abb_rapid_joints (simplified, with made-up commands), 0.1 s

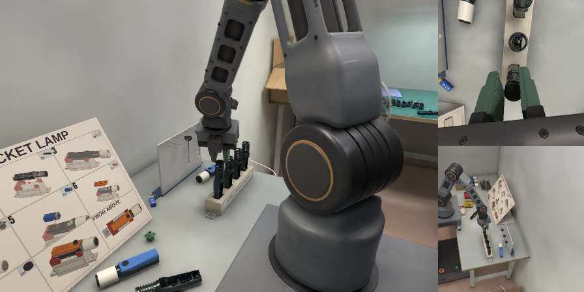R joints 33 17 132 -48 20 87, 353 -249 164, 9 -37 -92, -97 -24 0, 21. Torso joints 577. Base. Camera 47 375 490, 41 -82 -40, -90 -44 0
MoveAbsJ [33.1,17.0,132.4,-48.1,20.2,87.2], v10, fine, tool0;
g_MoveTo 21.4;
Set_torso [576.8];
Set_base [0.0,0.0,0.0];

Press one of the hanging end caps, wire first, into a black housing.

MoveAbsJ [33.0,18.2,132.3,-50.5,19.5,89.9], v100, fine, tool0;
g_MoveTo 13.6;
Set_base [0.1,0.0,0.0];
